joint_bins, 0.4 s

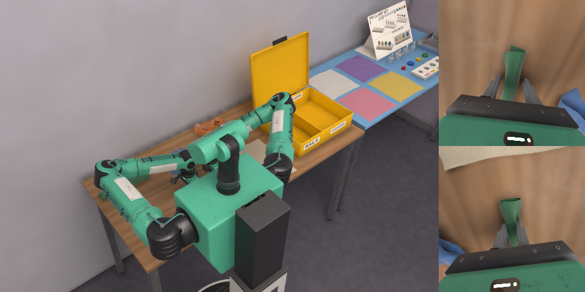R joints 95 49 -119 121 79 -67 -18, 463 -228 26, 0 -1 -100, -100 -1 0, 20. L joints 88 4 -109 98 85 -71 6, 463 -94 23, 1 -1 -100, 100 0 1, 50. Torso joints 611. Base. Camera -689 591 1519, 59 -44 -67, -61 -79 -1

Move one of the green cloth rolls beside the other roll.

128 128 128 128 128 128 128 0 128 128 128 128 129 128 128 64 128 128 128 128
